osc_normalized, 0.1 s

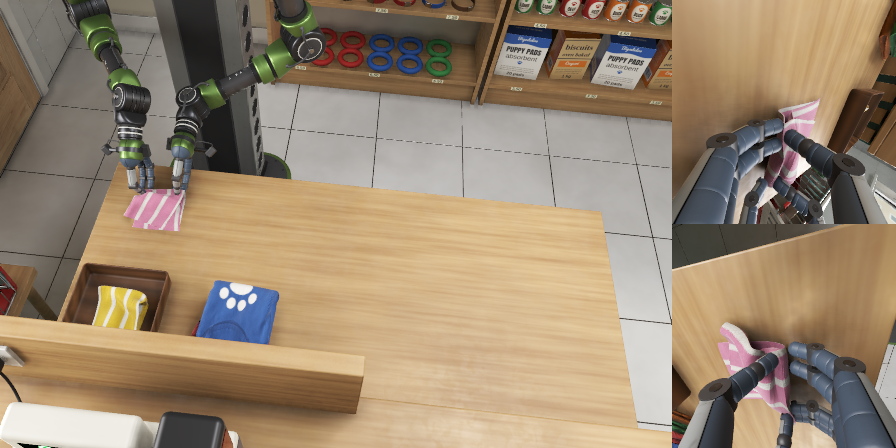R 401 -38 31, 25 13 -96, -97 -2 -26, 11, tips 0 -15 145, 12 13 146, -12 13 146. L 393 55 35, 68 -3 -73, 73 14 67, 0, tips 0 8 143, 12 -9 145, -12 -9 144. Base. Camera 1303 588 1356, -55 -6 -83, -17 99 4

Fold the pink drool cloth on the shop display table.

[0.000, 0.000, 0.000, 0.001, 0.009, 0.000, 0.66, 0.000, -0.007, -0.002, 0.000, 0.013, -0.001, 0.000, 0.013, -0.001, -0.001, -0.001, -0.002, -0.004, 0.006, 0.000, 0.99, 0.000, 0.000, 0.000, 0.000, 0.000, 0.000, 0.000, 0.000, 0.000, 0.000, 0.000, 0.000]
